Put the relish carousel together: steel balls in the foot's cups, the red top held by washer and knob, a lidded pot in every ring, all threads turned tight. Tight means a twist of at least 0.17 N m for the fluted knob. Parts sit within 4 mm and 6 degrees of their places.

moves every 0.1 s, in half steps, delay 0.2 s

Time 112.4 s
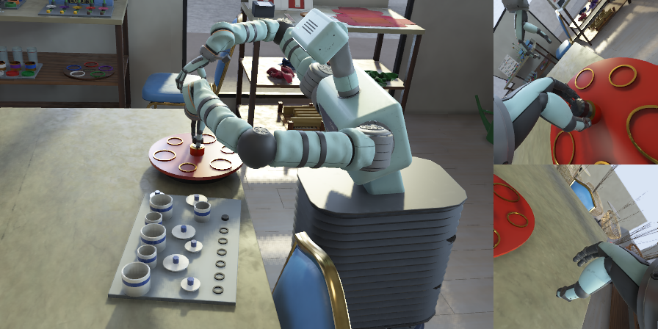C529 R469660659500600500403500476057t513504605i517574605m503574605e546620717 L479674595500600499526499403038t512486605i517436605m503435605e520634510

L503496499502404501500
L501496498500402500500
L501496498500402500500
L502496501499402502500
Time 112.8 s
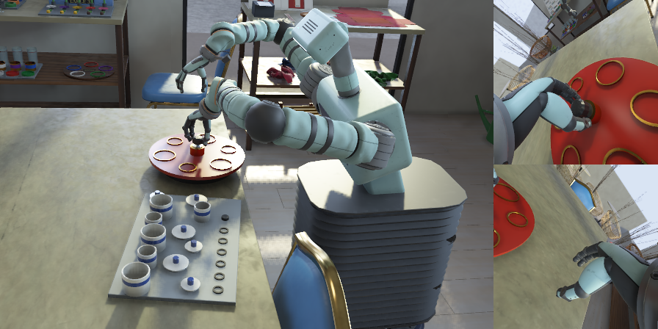C529 R469660660500600500403500476057t513504605i517574605m503574605e546620717 L480674595501600500584499446038t512486605i518435605m504435605e523618513

L503496499499402502500e514450604
L503494499500402500500
L503494499500402500500
L503496499498402499500t500498500i500501500m500502500
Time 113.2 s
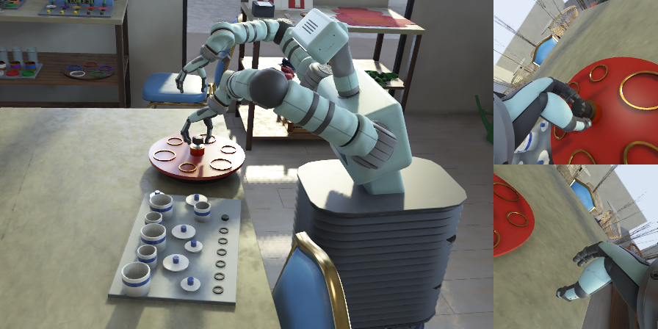C529 R469660660500600500403500476057t513504605i517574605m503574605e546620717 L479674595501600500598499518038t512486605i518435605m504435605e525605532

L504496500498416499500t500495500i500505500m500505500
L505496503500438500500t500495500m500505500
L504498500500462500500t500495500i500505500m500505500
L503498499500480500500t500495500i500505500m500505500
